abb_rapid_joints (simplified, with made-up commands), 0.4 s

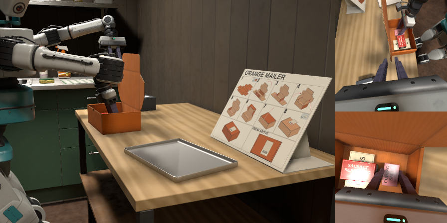R joints 79 35 -90 115 62 -87 88, 460 -119 838, 31 -4 -95, -11 -99 0, 54. L joints 105 28 -89 55 122 -93 -65, 574 133 1065, -6 -47 -88, -99 11 1, 27. Torso joints 321. Base. Camera -113 -1413 1169, 53 83 -19, 84 -54 0
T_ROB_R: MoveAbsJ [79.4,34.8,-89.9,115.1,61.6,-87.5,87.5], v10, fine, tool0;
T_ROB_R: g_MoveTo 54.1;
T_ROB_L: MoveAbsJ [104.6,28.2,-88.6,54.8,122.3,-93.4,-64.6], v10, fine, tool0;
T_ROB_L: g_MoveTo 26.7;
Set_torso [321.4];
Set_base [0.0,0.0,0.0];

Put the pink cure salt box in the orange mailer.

T_ROB_R: MoveAbsJ [79.4,34.9,-89.9,115.2,61.6,-87.5,87.5], v10, fine, tool0;
T_ROB_R: g_MoveTo 67.1;
Set_base [0.0,-0.1,0.0];
